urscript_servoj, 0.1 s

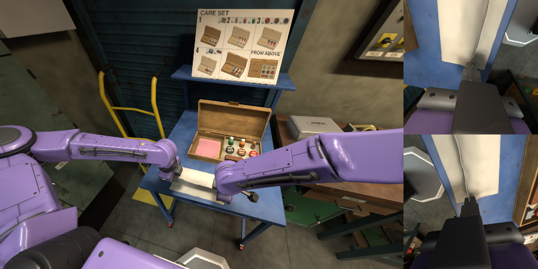R joints 139 -1 47 121 -57 -45 19, 378 -1 860, 22 0 -98, 98 0 22, 2. L joints 124 64 47 136 -71 -82 1, 382 219 860, 11 0 -99, -99 1 -11, 2. Torso joints 691. Base. Camera 129 23 1411, 70 20 -69, 27 -96 0
servoj([2.4264, -0.0213, 0.8211, 2.1068, -0.9989, -0.7868, 0.3311]) # right
rq_move(250) # right
servoj([2.1664, 1.1173, 0.8179, 2.3709, -1.2393, -1.4296, 0.0204]) # left
rq_move(250) # left
set_torso([0.691])
set_base([0.000, 0.000, 0.0000])

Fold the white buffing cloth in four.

servoj([2.4330, -0.0828, 0.8035, 2.1360, -1.0998, -0.7235, 0.4360]) # right
rq_move(251) # right
servoj([2.1347, 1.1330, 0.7915, 2.4080, -1.3377, -1.3986, 0.0564]) # left
set_base([0.000, 0.000, 0.0001])
